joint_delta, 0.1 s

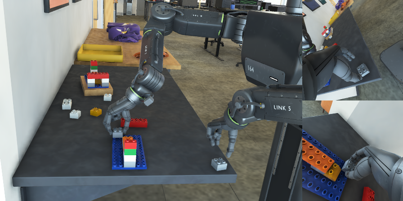R joints 96 26 -126 100 47 -61 107, 557 -103 33, 0 0 -100, 98 -18 0, 27, tips 12 18 104, 20 57 106, 5 58 106, -8 36 47, -18 35 43. L joints 88 64 -116 141 71 -36 -7, 298 109 64, 0 0 -100, -8 100 0, 52, tips 13 -7 104, 20 -72 105, 5 -72 105, -8 -33 56, -18 -33 50. Torso joints 714. Base. Camera 724 753 465, -29 -89 -35, -96 28 7

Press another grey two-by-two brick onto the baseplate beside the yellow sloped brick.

R494497500495496501502485t501508499i500495499m500496499r500500500l500500500 L500500500500500500500501t500500500i500499500m500499500r500500500l500500500 B500500500
